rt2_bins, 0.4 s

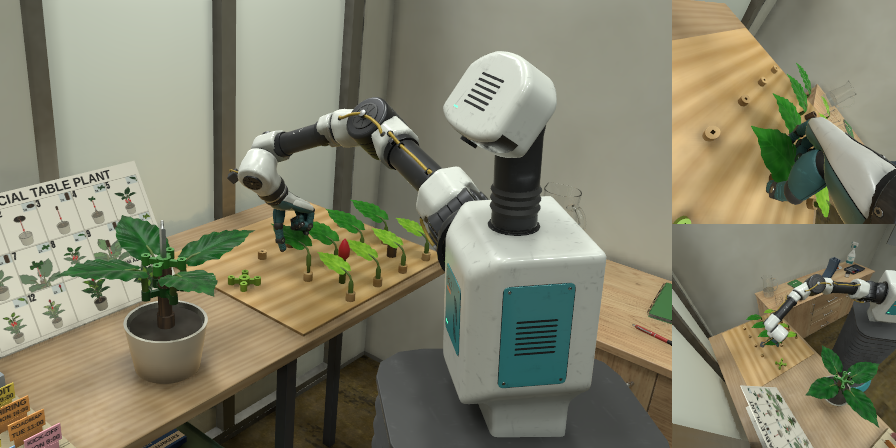R 296 -686 90, -12 12 -99, -71 -70 0, 37, tips 15 11 124, 15 81 125, 6 44 65, -10 42 57, -22 41 52. Base. Camera 352 879 823, -9 -91 -40, -100 7 6

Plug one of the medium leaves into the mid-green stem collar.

0 134 146 189 129 123 109 199 128 128 128 128 128 128 128 128 128 128 128 128 128 128 128 128 128 128
